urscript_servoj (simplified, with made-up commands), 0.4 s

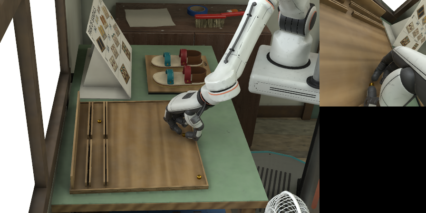R joints -74 45 83 -62 86 86, 342 527 9, -8 -18 -98, 92 -38 0, 4, tips 24 48 154, 25 86 157, 9 61 105, -14 57 94, -30 55 84. Torso joints 533. Base. Camera 86 1765 923, 23 -81 -54, -96 -29 4
servoj([-1.2964, 0.7916, 1.4449, -1.0864, 1.4938, 1.5089])
rq_move(247)
set_thumb([0.024, 0.048, 0.154])
set_index([0.025, 0.086, 0.157])
set_middle([0.009, 0.061, 0.105])
set_ring([-0.014, 0.057, 0.094])
set_little([-0.030, 0.055, 0.084])
set_torso([0.533])
set_base([0.000, 0.000, 0.0000])

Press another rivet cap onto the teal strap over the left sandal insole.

servoj([-1.2966, 0.7903, 1.4467, -1.0861, 1.4911, 1.5110])
rq_move(255)
set_thumb([0.025, 0.053, 0.155])
set_index([0.026, 0.079, 0.157])
set_middle([0.009, 0.062, 0.105])
set_little([-0.030, 0.056, 0.084])
